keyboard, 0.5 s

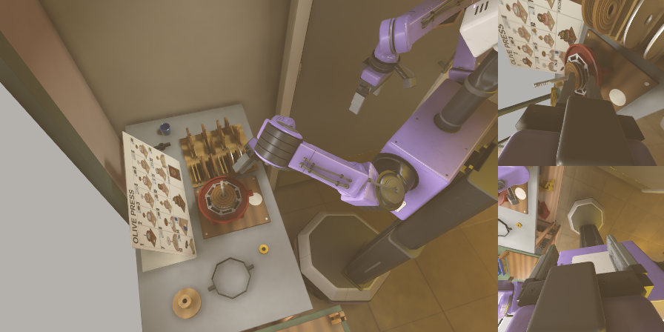R 350 653 626, 0 100 0, 70 0 71, 94. L -16 939 557, -69 60 -41, 54 80 26, 24. Base. Camera 1085, 2 86 52, 100 -2 0

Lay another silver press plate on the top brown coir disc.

L> a1 f4 w43 i9 e3 l18
